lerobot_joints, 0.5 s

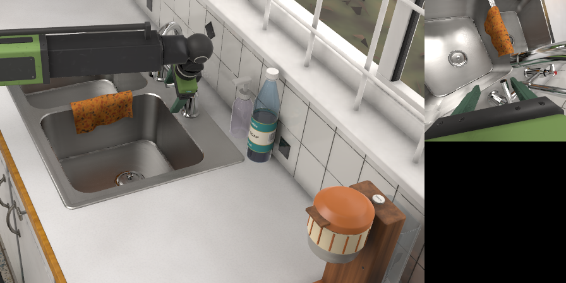R joints 13 246 29 -97 -1, 795 -46 262, 0 50 -87, 18 85 49, 80. Torso joints 719. Camera 105 -1394 1283, 42 67 -61, 88 -47 9
{"j1.pos": 13.2, "j2.pos": 245.5, "j3.pos": 29.3, "j4.pos": -96.7, "j5.pos": -1.3, "grip.pos": 73, "t1.pos": 719.3}

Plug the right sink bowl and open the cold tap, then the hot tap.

{"j1.pos": 14.9, "j2.pos": 250.4, "j3.pos": 29.1, "j4.pos": -97.5, "j5.pos": -2.8, "grip.pos": 73, "t1.pos": 720.5}
